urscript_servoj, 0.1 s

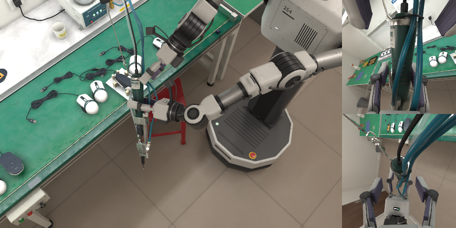R joints 151 -12 93 161 12 -73, 719 -201 579, 72 -12 -68, -69 -23 -69, 70. L joints 108 -23 37 96 -46 -144, 784 -195 507, 38 -89 -25, -77 -15 -62, 44. Torso joints 835. Camera 1113 252 1532, -33 -29 -90, -71 70 4
servoj([2.6342, -0.2008, 1.6298, 2.8017, 0.2157, -1.2825]) # right
rq_move(68) # right
servoj([1.8849, -0.3933, 0.6437, 1.6835, -0.7983, -2.5178]) # left
rq_move(138) # left
set_torso([0.835])

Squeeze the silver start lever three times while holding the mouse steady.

servoj([2.7403, -0.2033, 1.7832, 2.8504, 0.0869, -1.3337]) # right
servoj([1.8809, -0.3852, 0.6363, 1.6730, -0.8020, -2.5095]) # left
rq_move(145) # left
